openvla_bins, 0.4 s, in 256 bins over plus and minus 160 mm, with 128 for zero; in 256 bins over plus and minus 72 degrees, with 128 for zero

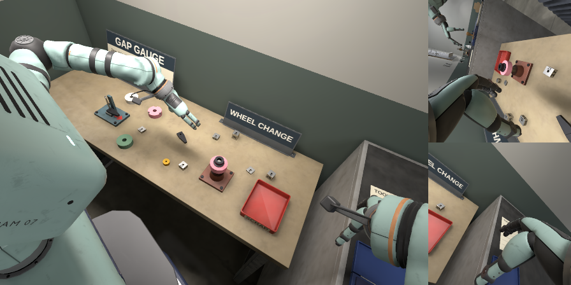R 270 159 430, -8 63 78, 75 -48 46, 81, tips 13 -10 103, 18 89 104, 3 90 105. L -91 -75 738, 24 37 90, -73 -54 42, 67, tips 13 1 105, 18 -79 105, 3 -79 105. Base. Camera 1507, 8 -63 -78

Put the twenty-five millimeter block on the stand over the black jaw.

127 127 128 128 128 128 255 128 128 128 128 128 128 128 128 128 135 132 128 128 128 128 194 128 124 128 128 132 128 128 133 128 128 128 128
